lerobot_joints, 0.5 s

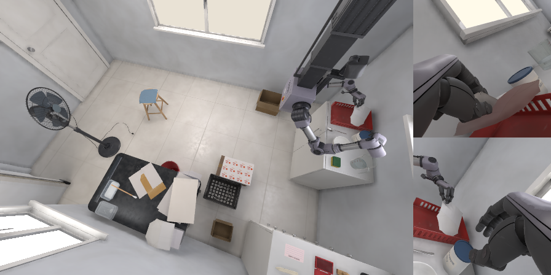R joints 47 22 102 79 -96 -27, 589 -200 1138, 19 43 -88, 36 81 47, 30, tips 15 24 124, 22 69 125, 5 69 125, -11 40 66, -27 38 60. L joints 26 26 89 85 -59 -52, 647 255 966, 46 -51 -73, -48 54 -69, 0, tips 15 -38 125, 21 -52 126, 5 -49 125, -12 -43 56, -28 -40 51. Torso joints 415. Base. Camera -373 -1032 2296, -18 35 -92, 94 34 -6
{"right_j1.pos": 46.9, "right_j2.pos": 22.0, "right_j3.pos": 101.7, "right_j4.pos": 78.7, "right_j5.pos": -95.7, "right_j6.pos": -27.1, "right_grip.pos": 31, "right_thumb_x.pos": 15.2, "right_thumb_y.pos": 24.2, "right_thumb_z.pos": 124.4, "right_index_x.pos": 22.5, "right_index_y.pos": 69.1, "right_index_z.pos": 125.3, "right_middle_x.pos": 5.0, "right_middle_y.pos": 69.3, "right_middle_z.pos": 125.0, "right_ring_x.pos": -11.3, "right_ring_y.pos": 40.1, "right_ring_z.pos": 66.2, "right_little_x.pos": -27.1, "right_little_y.pos": 37.8, "right_little_z.pos": 59.6, "left_j1.pos": 26.4, "left_j2.pos": 26.1, "left_j3.pos": 89.4, "left_j4.pos": 85.5, "left_j5.pos": -58.8, "left_j6.pos": -51.9, "left_grip.pos": 0, "left_thumb_x.pos": 15.4, "left_thumb_y.pos": -38.0, "left_thumb_z.pos": 125.1, "left_index_x.pos": 20.8, "left_index_y.pos": -51.8, "left_index_z.pos": 126.1, "left_middle_x.pos": 5.0, "left_middle_y.pos": -49.0, "left_middle_z.pos": 124.9, "left_ring_x.pos": -11.8, "left_ring_y.pos": -42.7, "left_ring_z.pos": 55.7, "left_little_x.pos": -27.7, "left_little_y.pos": -40.0, "left_little_z.pos": 50.7, "t1.pos": 414.9, "forward.pos": 0.0, "left.pos": 0.0, "turn_left.pos": 0.0}

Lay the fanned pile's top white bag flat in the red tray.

{"right_j1.pos": 46.9, "right_j2.pos": 22.0, "right_j3.pos": 101.7, "right_j4.pos": 78.7, "right_j5.pos": -95.7, "right_j6.pos": -27.1, "right_grip.pos": 32, "right_thumb_x.pos": 14.9, "right_thumb_y.pos": 23.7, "right_thumb_z.pos": 123.9, "right_index_x.pos": 22.2, "right_index_y.pos": 69.0, "right_index_z.pos": 125.4, "right_middle_x.pos": 5.0, "right_middle_y.pos": 69.4, "right_middle_z.pos": 125.1, "right_ring_x.pos": -11.2, "right_ring_y.pos": 40.1, "right_ring_z.pos": 65.5, "right_little_x.pos": -26.9, "right_little_y.pos": 37.7, "right_little_z.pos": 58.9, "left_j1.pos": 22.5, "left_j2.pos": 27.9, "left_j3.pos": 86.7, "left_j4.pos": 85.6, "left_j5.pos": -60.0, "left_j6.pos": -56.3, "left_grip.pos": 0, "left_thumb_x.pos": 16.7, "left_thumb_y.pos": -53.5, "left_thumb_z.pos": 119.7, "left_index_x.pos": 19.8, "left_index_y.pos": -41.1, "left_index_z.pos": 122.0, "left_middle_x.pos": 5.0, "left_middle_y.pos": -43.5, "left_middle_z.pos": 122.0, "left_ring_x.pos": -11.6, "left_ring_y.pos": -42.1, "left_ring_z.pos": 56.2, "left_little_x.pos": -27.3, "left_little_y.pos": -39.3, "left_little_z.pos": 51.4, "t1.pos": 414.9, "forward.pos": 0.0, "left.pos": -0.2, "turn_left.pos": 0.0}
